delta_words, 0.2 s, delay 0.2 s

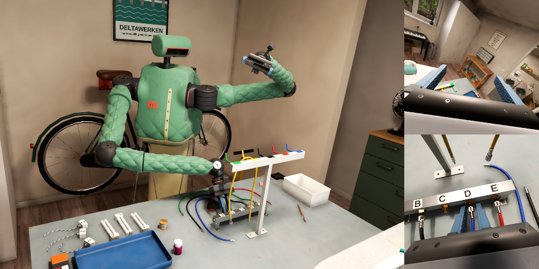R 174 742 1174, 31 76 -57, -86 -4 -52, 22. L 237 98 1266, -27 7 -96, -93 -29 24, 110. Camera 784, 3 31 95, 100 -8 0

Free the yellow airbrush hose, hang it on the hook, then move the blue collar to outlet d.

R up 2 tipnear 6 cw 1 tipleft 11 close 14 L left 1 up 1 away 1 tipaway 0
